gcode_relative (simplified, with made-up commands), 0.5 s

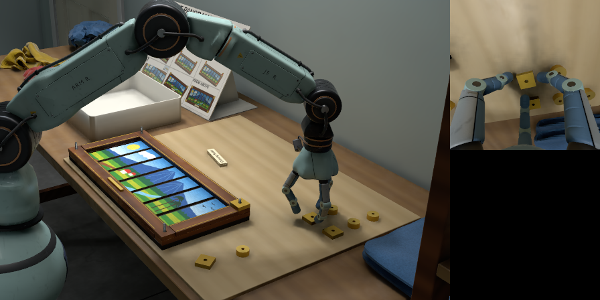R 507 -304 837, 0 0 -100, 72 -69 0, 47, tips 0 -32 147, 27 16 146, -28 16 147. Base. Camera -339 -1215 1561, 51 75 -43, 83 -55 2

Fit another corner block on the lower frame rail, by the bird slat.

G91 G1 X0.3 Y0.3 Z-14.2 A0.0 B0.0 C0.0 S46.5
M100 (thumb) 0.0 3.4 0.7
M100 (index) -2.6 -1.4 0.5
M100 (middle) 2.6 -1.5 0.3
